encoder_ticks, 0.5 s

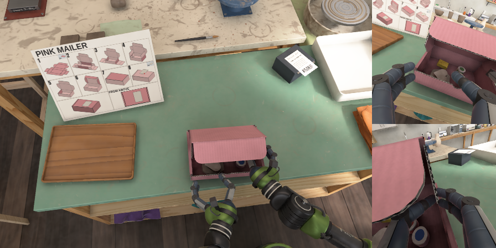R joints -34 -10 105 -51 -25 158, 569 -79 970, 85 -43 -31, -48 -88 -8, 0, tips 0 -3 143, 12 10 146, -12 14 146. L joints 4 -19 119 69 -59 42, 532 130 993, 90 -17 -39, -12 -98 14, 67, tips 0 41 146, 12 -43 147, -12 -42 147. Torso joints 673. Base. Camera 372 261 1828, 41 -16 -90, -42 -91 -3
1666,1939,3242,1465,1759,3841,0,0,-3,143,12,10,146,-12,14,146,2090,1835,3399,2836,1380,2521,67,0,41,146,12,-43,147,-12,-42,147,673,0,0,2048

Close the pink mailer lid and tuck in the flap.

1666,1940,3241,1470,1759,3838,0,0,4,139,12,-3,140,-12,12,145,1916,2095,3537,2379,1091,3337,83,0,51,145,12,-50,147,-12,-49,147,673,0,0,2048
